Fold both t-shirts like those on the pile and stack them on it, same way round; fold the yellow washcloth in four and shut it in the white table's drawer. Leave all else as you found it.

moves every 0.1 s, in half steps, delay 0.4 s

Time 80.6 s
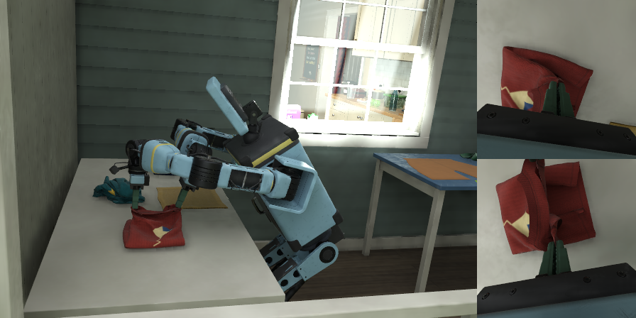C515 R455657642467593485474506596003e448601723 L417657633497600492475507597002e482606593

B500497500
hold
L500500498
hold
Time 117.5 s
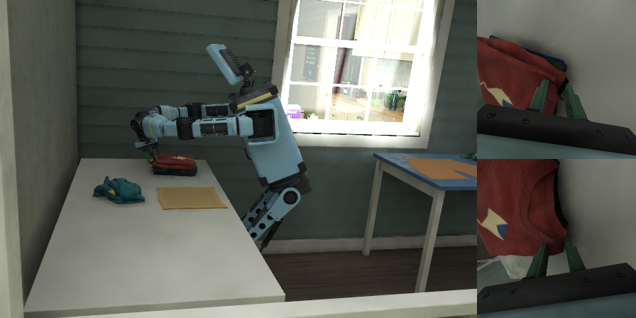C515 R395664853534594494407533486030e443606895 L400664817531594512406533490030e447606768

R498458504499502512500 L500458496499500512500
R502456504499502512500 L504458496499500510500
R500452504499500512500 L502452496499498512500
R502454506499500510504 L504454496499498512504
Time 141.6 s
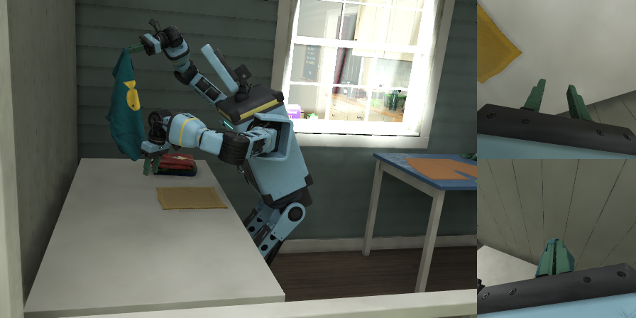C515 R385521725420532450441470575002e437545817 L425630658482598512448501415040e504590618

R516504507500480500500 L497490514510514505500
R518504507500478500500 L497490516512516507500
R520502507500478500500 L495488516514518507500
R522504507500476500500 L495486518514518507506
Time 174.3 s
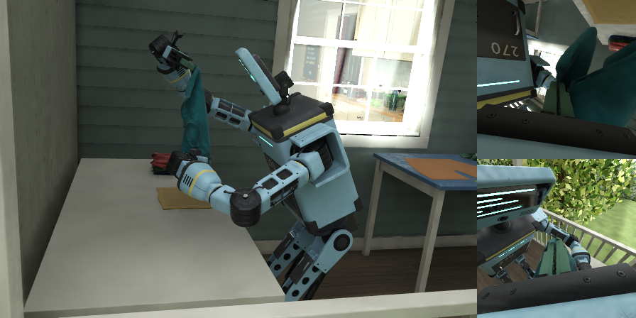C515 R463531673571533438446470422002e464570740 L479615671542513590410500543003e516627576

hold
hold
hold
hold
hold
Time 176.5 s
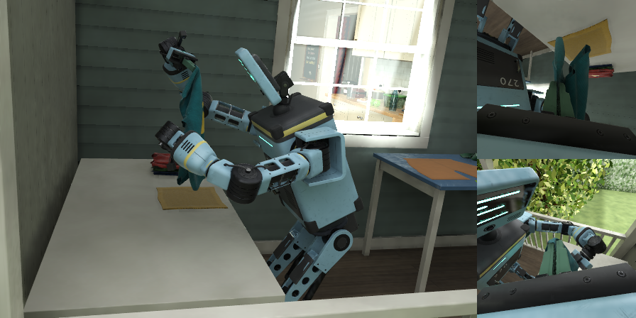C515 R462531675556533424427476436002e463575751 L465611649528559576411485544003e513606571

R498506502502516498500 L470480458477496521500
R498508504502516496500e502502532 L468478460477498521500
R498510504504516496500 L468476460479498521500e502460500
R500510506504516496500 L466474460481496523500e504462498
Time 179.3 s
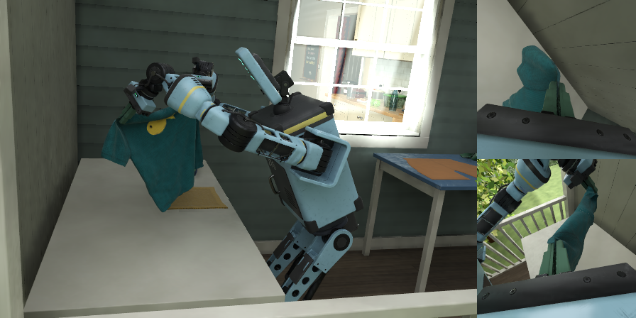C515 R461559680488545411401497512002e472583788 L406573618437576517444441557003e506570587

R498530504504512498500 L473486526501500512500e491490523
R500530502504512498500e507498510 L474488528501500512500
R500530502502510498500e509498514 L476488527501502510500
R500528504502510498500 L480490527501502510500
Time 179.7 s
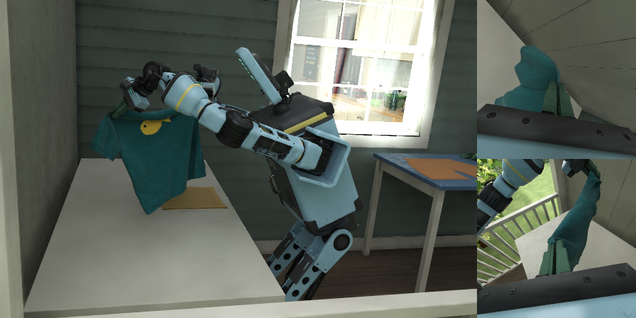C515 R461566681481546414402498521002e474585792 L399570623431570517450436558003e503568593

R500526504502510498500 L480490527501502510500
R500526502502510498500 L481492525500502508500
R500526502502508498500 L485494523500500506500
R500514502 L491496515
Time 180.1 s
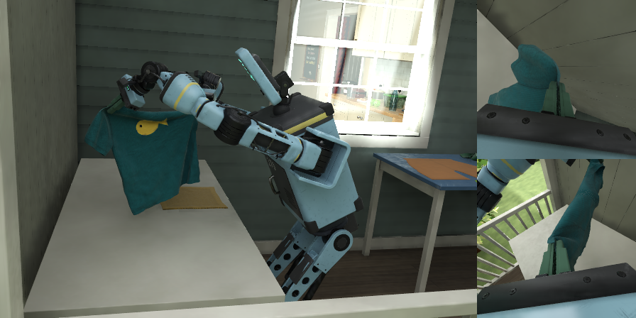C515 R460573682475549416404499529002e475585794 L394567628426564518455432558003e501567599

R500504500 L498498504500500502500
hold
hold
hold
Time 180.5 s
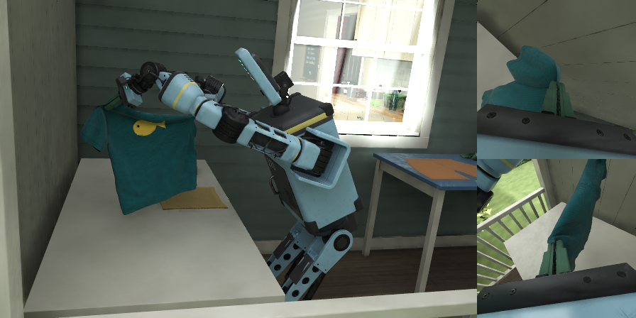C515 R460578682470550419406500535002e476586795 L390566634423560519459430558003e500567604

hold
hold
hold
hold
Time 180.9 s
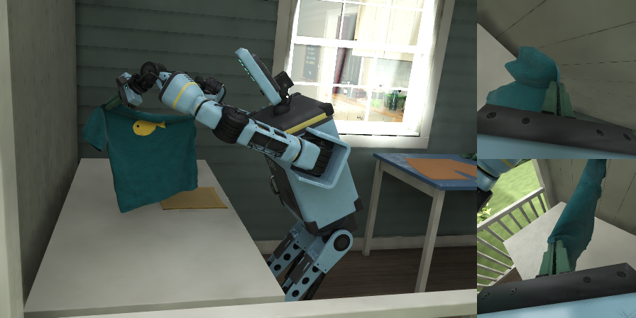C515 R460578682470550419406500535002e476586795 L391565634422560519460429558003e500567604

hold
hold
hold
hold
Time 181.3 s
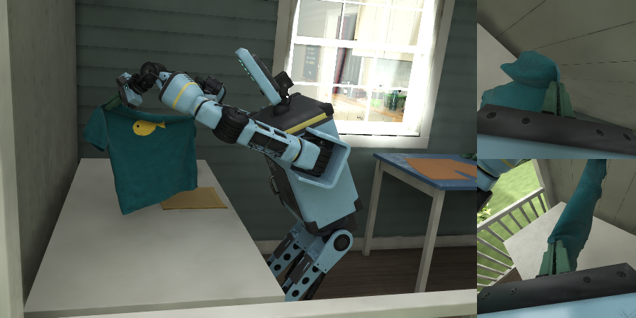C515 R460578682470550419406500535002e476586795 L391566634422560519460429558003e500567604

hold
hold
hold
hold
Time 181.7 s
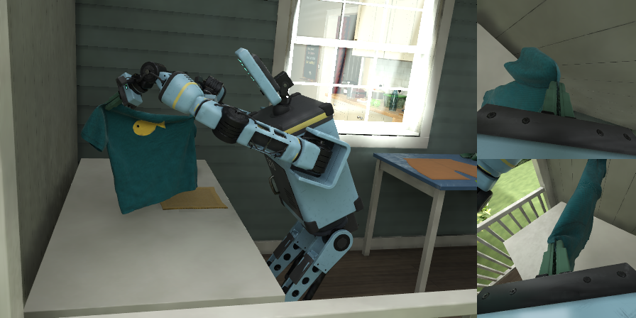C515 R460578682470550419406500535002e476586795 L391566634422560519460429558003e500567604

hold
hold
hold
hold
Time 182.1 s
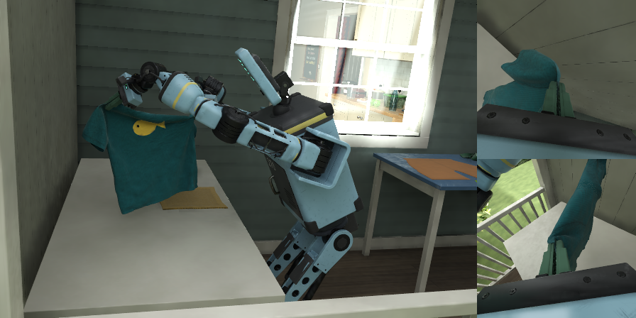C515 R460578682470550419406500535002e476586795 L391566634422560519460429558003e500567604

hold
hold
hold
hold
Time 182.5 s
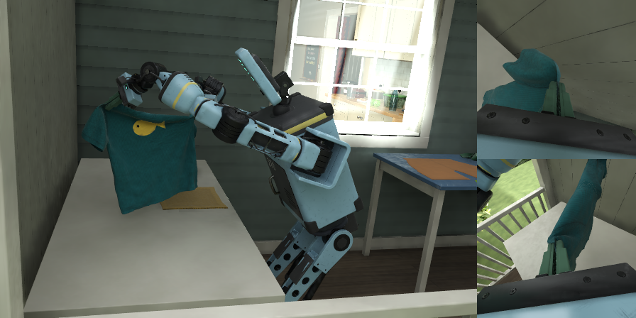C515 R460578682470550419406500535002e476586795 L391566634422560519460429558003e500567604

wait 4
R502514502
R504528502 L500502498
R504532502
R502530502500498500500 L500502498
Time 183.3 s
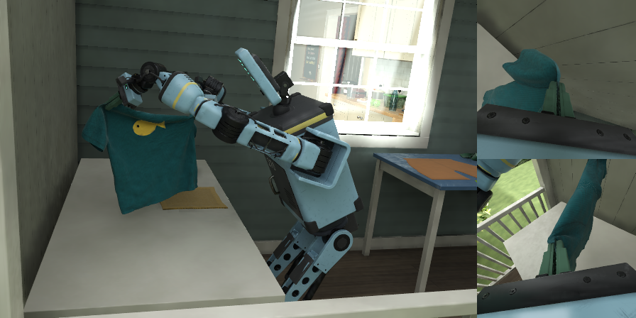C515 R460578682470550419406500535002e476586795 L391566634422560519460429558003e500567604

R504532504 L502502498
R504532504
R504530502 L500502500
R504528502 L500502500
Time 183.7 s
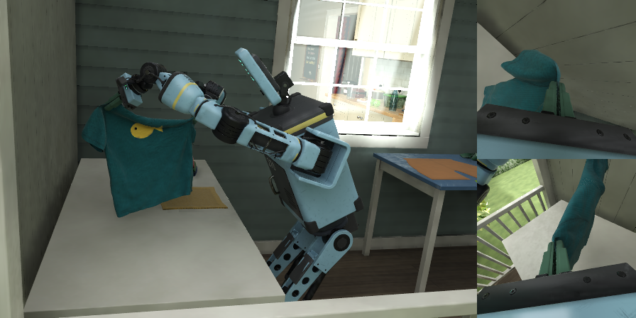C515 R461583682470550419406500534002e477588797 L390566634422560519460429558003e500568603

R502518502
hold
hold
hold
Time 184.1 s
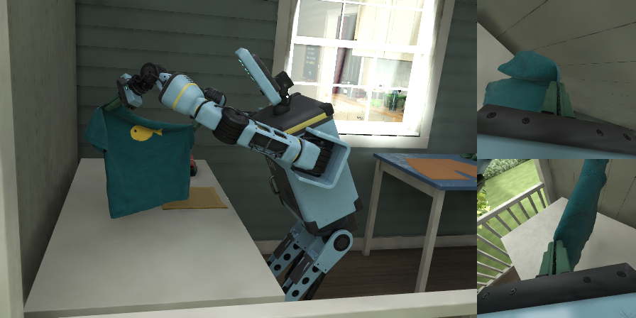C515 R462590683471550419406500534002e478592799 L391566633422560519460429558003e500568603

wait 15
R510514491500498500500 L507512490502502500500
R519528483502498500500 L515526477502506498500
R523532479502498498500 L518532469502506498500
R523532479502498498500 L518532471504506498500
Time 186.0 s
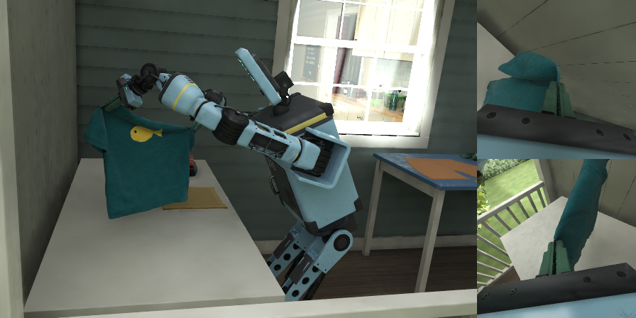C515 R462591683471550419406500534002e479593800 L391567633422560519460429558003e500568602

R523534477502496500500 L520532471504508496500
R523534475502496500500 L520534469504510496500e519522453
R522532473502496498500 L520534467504510498500
R520534471504498498500e482508473 L520534465506510498500
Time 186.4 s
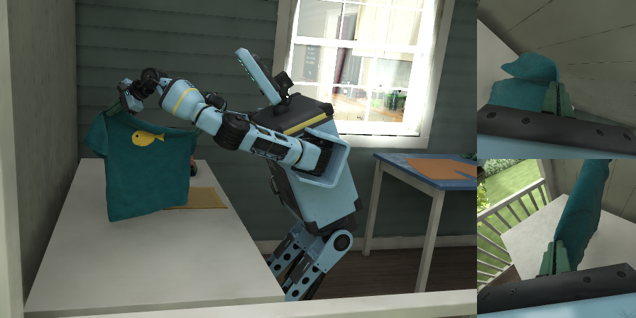C515 R465596680472551419405500532002e477595798 L393571629424561522461429559003e501572595

R520536471504498500500 L520534465506512496500
R520534471502496500500 L520534465506512496500
R520534473502496500500 L520538465504510496500
R520534471502496500500 L522534465504510498500
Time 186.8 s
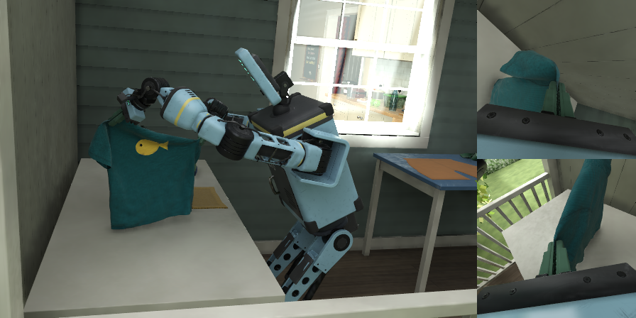C515 R470603675475552419405500530002e474598793 L398578623427562528463429559003e504577585

R520534471504496498500 L522534465504510498500
R518534471504494498500 L522536465506510498500
R518532471504494500500 L522536465506508498500
R518534471506494500500 L522536465504508498500
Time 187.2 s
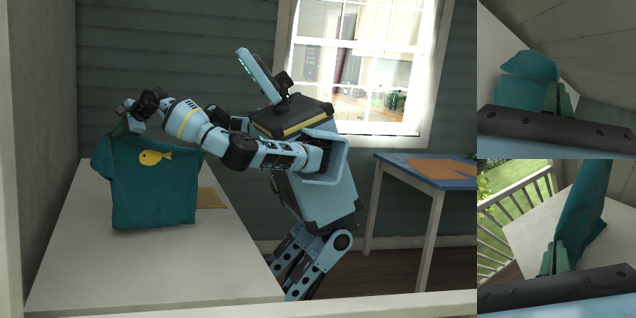C515 R474611668477554419404500527002e470601786 L402586615431563536465427559003e508583577

R518532471506494498500 L522536463504508498500
R518532471506494498500 L522536463504508498500
R520532469504494498500e490512463 L524536465504508498500
R520534469504494500500 L524536465504508498500
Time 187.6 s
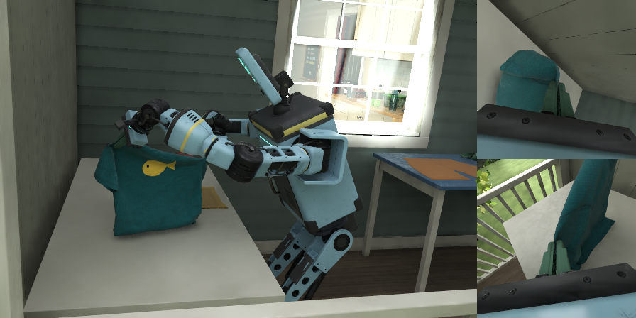C515 R478618662481556420403500523002e467605778 L406593607435562543468426559003e512590571

R518532471506494500500 L522538463504508498500
R518532471506494500500 L522534463504508500500
R518534471506494500500 L522536463504508498500
R520534471504494498500 L522536465504510498500
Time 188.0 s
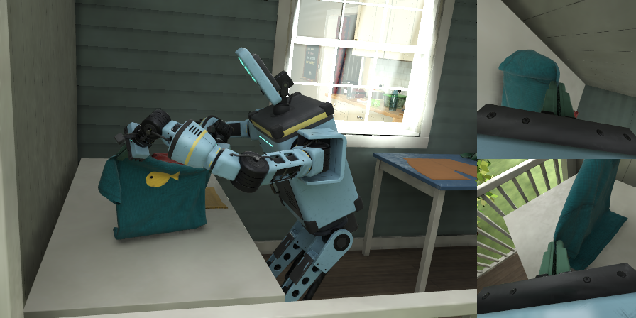C515 R482625655485560421402500519002e465609769 L411601599438562549470425559003e517596566

R518532473504494498500 L522534467504508498500e517510487
R517530475504494500500 L520534467504506498500
R515526477504496500500 L518528471504506500500
R513524479504496500500 L517528475504506500500
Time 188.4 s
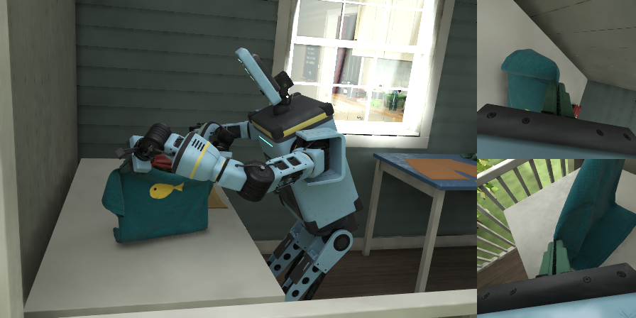C515 R486633649488563423401500515002e463612761 L416609591442561554473423558003e521601562

R509520483 L513526477502506500500
R509518487502498500500 L511522481502504500500
R506512494 L507512490
hold
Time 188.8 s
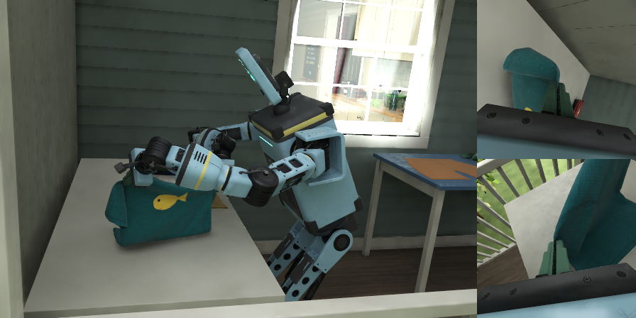C515 R490639643492566425401500511002e463616754 L420616584446560559475422557003e524604560

L500500500500502500500
L500500500
hold
hold
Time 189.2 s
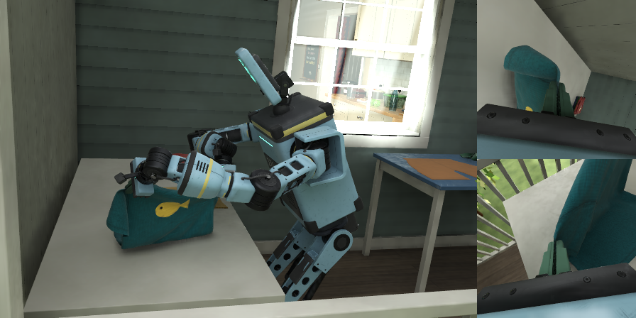C515 R492643640493567426400500510002e464618750 L423621580448560561476421557003e526606559

hold
hold
hold
hold
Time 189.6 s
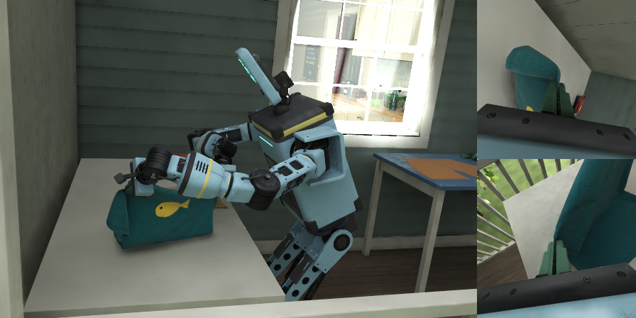C515 R492643640493567426400500510002e464618750 L423621580448560562477421557003e525606560

hold
hold
hold
hold
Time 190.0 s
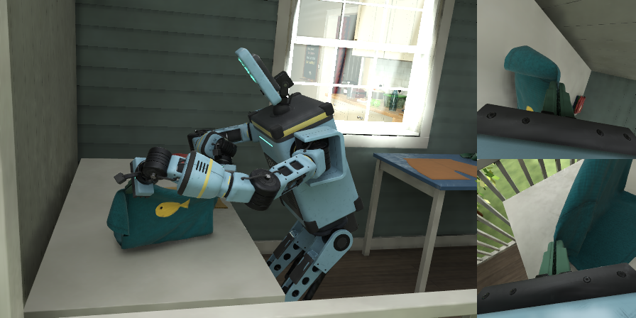C515 R492643640493567426400500510002e464618750 L423621580448560562477421557003e525606560

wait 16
L498500502
R498500502 L498500504 B499502500
R496500506 L496500506 B499503500
R494500508 L494500506 B499505500
R493500510 L493500510 B498506500
R491500513 L491500515 B497508500
R491500517 L491500515 B497509500
R491500519 L489498517 B497510500
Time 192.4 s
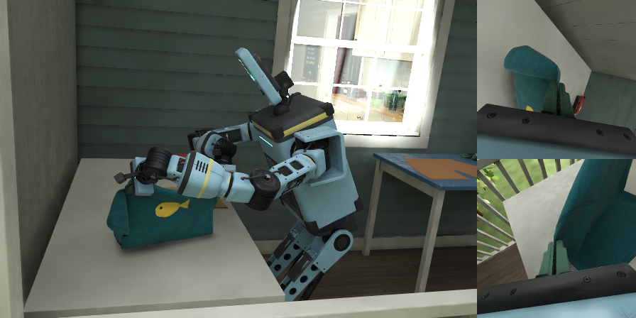C515 R492643640493567426400500510002e464618751 L423621580448560561477421557003e525606559

R487500519e499488526 L487500519 B496511500
R485500521 L485500523 B496513501
R485500523 L485500523 B496514501
R485500523 L483500521 B495514500
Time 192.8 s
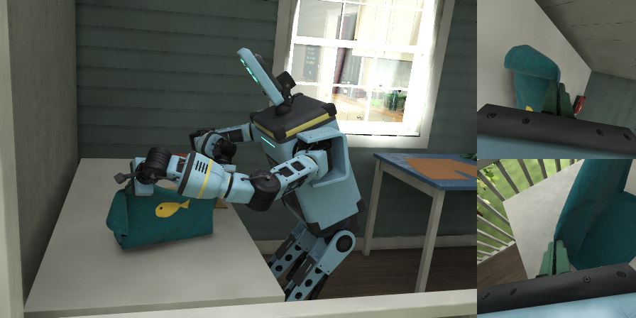C515 R491643640492567426400500510002e466617752 L423621581448560561477421557003e526606558

R483500525 L481500523 B495514500
R484500529 L484498527 B495515500
R484500527500498500500 L484498527 B495516500
R483500525 L482502527 B495516500
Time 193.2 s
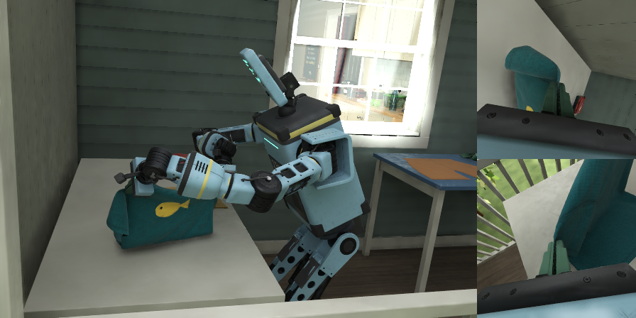C515 R492643640493567426400500510002e469615753 L423620580448560561477421557003e526606555

R484500527 L481500525 B495516501
R482500529 L482500527e485490513 B495516500
R482500527 L482498527 B495515500
R483500525 L484498527 B495515500
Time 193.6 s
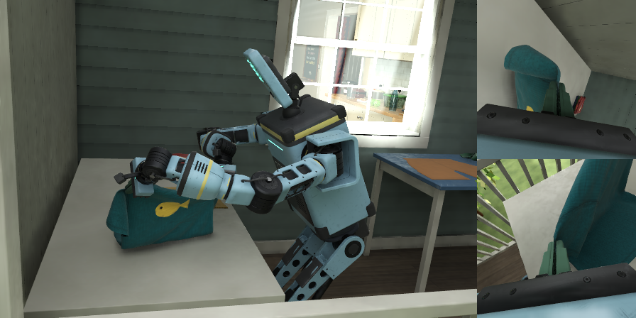C515 R492643640493567426400500509002e474614755 L423620580448560561477421557003e526606553

R483500525 L483500525 B495515501
R483500525 L483500523 B495514500
R485500523 L485500521 B496513500
R485500523 L485500521 B496513500
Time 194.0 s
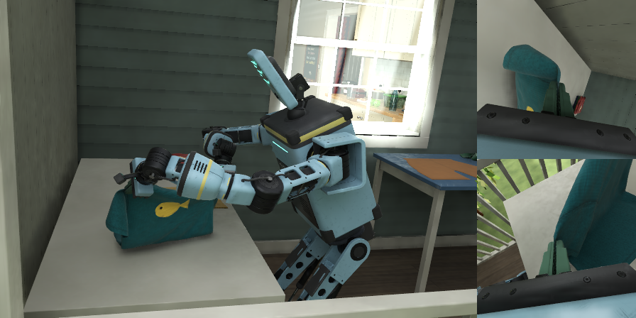C515 R492643639493567426400500509002e480613756 L423620580448560561477421557003e527604550

R487500521 L485500521 B496512500
R489500517e507486520 L489500517 B496510500
R491500515 L491498515 B497509500
R491500515 L491500515 B498508500
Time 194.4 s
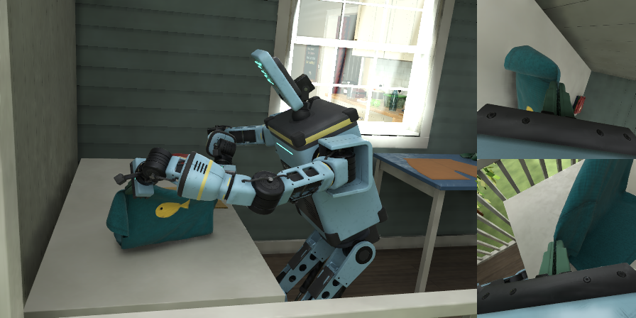C515 R492643639493567426400500509002e486611757 L423621579448560561476421557003e527604548

R493500512 L491502513 B498507500
R492500508 L492500508 B498505501
R496500506 L496498506 B499503501
B500502500
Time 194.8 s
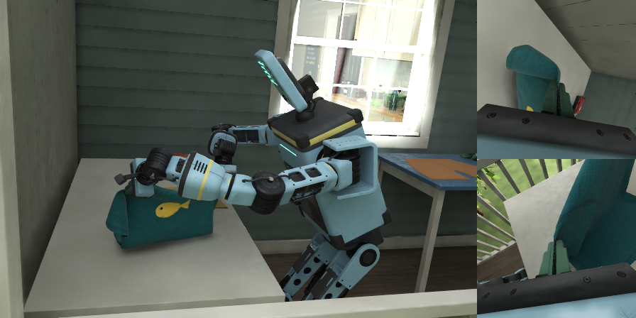C515 R492643639493567426400500509002e490609757 L423620579448560561476421557003e528603547

hold
hold
L500500500
hold
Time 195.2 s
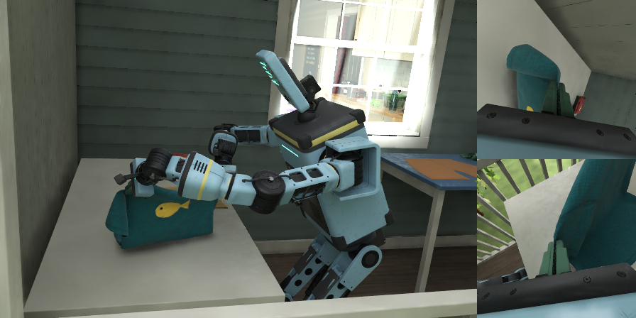C515 R492643639493567426400500509002e492609757 L423620579448560561476421557003e528603547

R500500502
hold
hold
hold
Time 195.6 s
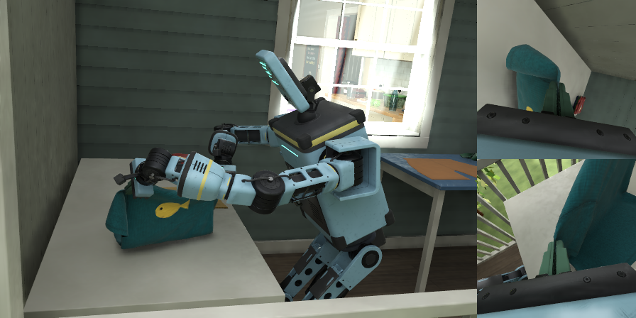C515 R492643639493567426400500509002e493609757 L423621579448560561476421557003e528603547

hold
L500500500
hold
R504506496 L506508492500498502500
R511514487502500500500 L515520481500496502500
R515518479 L520528469500494502500
R516518473502498500500 L524528463500494504500
R514520473502498500500 L524528461500494504500
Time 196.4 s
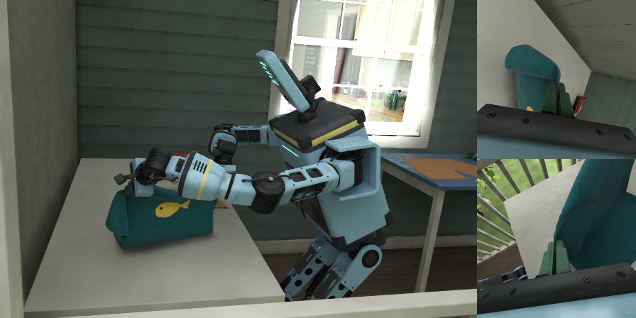C515 R492643639493567426400500509002e493609757 L423621579448560561476421557003e528603547

R514520471504498500500 L524530461500492502500
R516520473 L524528461500492502500
R516518473502498500500 L524528459502494504500
R514518473502498500500 L524528461502494504500
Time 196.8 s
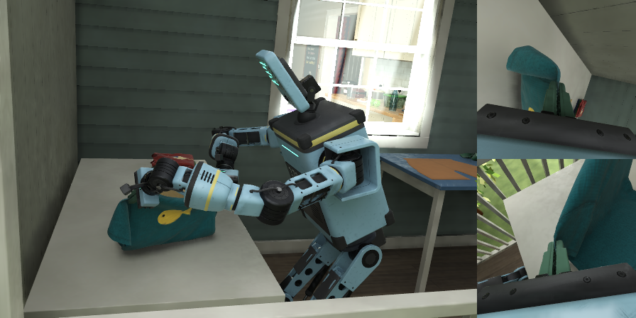C515 R495647634494568427400500508002e491611752 L428627572444559559476421556003e534608540

R514518471502498500500 L524530461500494504500
R516518473502498500500 L524528461500494504500e537512474
R519518475502498500500 L526528464500494502500
R521516481504498500500 L528530470500494502500
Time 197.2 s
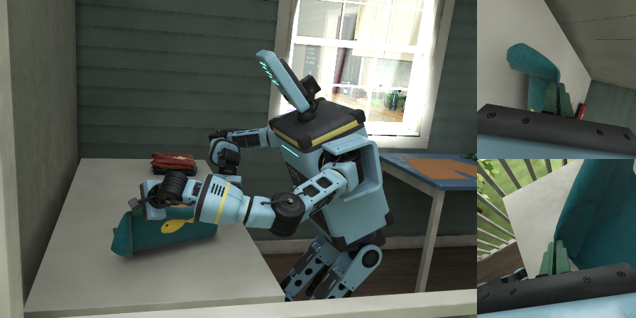C515 R498651628495569428400500507002e488615745 L433633563440557556474420554003e541613533

R525514485504498500500 L531528474500496502500
R529514488504498500500 L535528478502496502500
R531512490e499506478 L535528482
R531510490502496500500 L535528484500496500500
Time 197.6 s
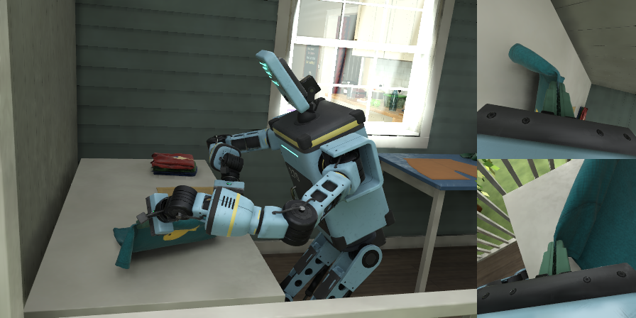C515 R501655622496571429400500506002e487619738 L438639555436556553473419553003e549617528

R532510492504496500500 L537528484500496500500
R532512492 L537530484
R531510490504498500500 L535528484502496502500
R530510492 L533524486502494502500
